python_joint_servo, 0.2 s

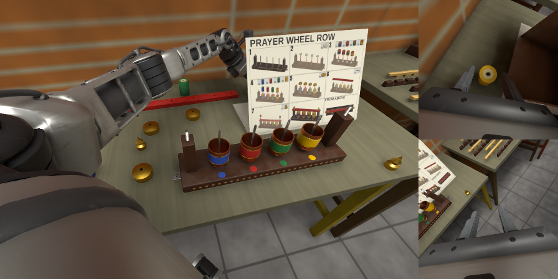R joints 89 93 -62 130 -95 71 32, 413 -339 1017, 70 10 -71, 15 -99 0, 43. L joints 74 33 -63 35 -86 52 -39, 717 321 827, 62 -34 -71, -48 -87 0, 58. Torso joints 297. Base. Head 38 47. Camera 103 50 1170, 54 43 -73, 62 -78 0
right.servo_j([1.558, 1.625, -1.089, 2.276, -1.661, 1.244, 0.554])
right.gripper.move(0.043)
left.servo_j([1.288, 0.575, -1.094, 0.615, -1.500, 0.899, -0.688])
left.gripper.move(0.058)
torso.move(0.297)
base.move(0.000, 0.000, 0.000)
head.move(0.668, 0.812)

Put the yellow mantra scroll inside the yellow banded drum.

left.servo_j([1.289, 0.575, -1.094, 0.615, -1.500, 0.900, -0.688])
left.gripper.move(0.056)
